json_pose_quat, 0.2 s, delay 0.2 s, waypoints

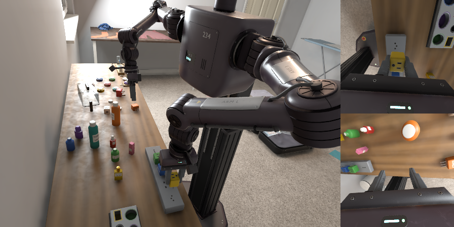R 248 -294 972, 3 30 -95, -29 -91 -30, 58. L 315 200 922, 1 -4 -100, 95 -30 2, 31. Base. Camera 635 584 1480, -49 -70 -52, -85 52 11
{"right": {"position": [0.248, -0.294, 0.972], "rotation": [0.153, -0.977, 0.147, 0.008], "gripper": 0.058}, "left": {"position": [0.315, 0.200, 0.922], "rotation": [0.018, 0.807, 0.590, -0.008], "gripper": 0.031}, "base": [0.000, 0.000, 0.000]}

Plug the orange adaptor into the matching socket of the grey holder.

{"right": {"position": [0.231, -0.328, 0.956], "rotation": [0.119, -0.956, 0.266, 0.023]}, "left": {"position": [0.314, 0.203, 0.914], "rotation": [0.006, 0.789, 0.615, 0.002], "gripper": 0.000}}
